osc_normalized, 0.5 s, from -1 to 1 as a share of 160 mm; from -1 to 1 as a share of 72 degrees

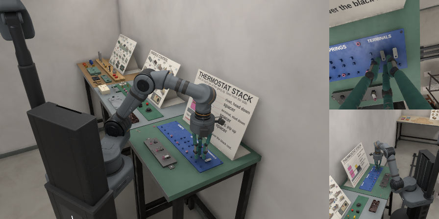R 293 -341 29, 0 0 -100, -5 -100 0, 22. Base. Camera -506 -617 713, 76 43 -48, 49 -87 -1

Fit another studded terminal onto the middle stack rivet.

[0.000, 0.000, -0.002, 0.000, 0.000, -0.006, 1.00, 0.000, 0.000, 0.000]
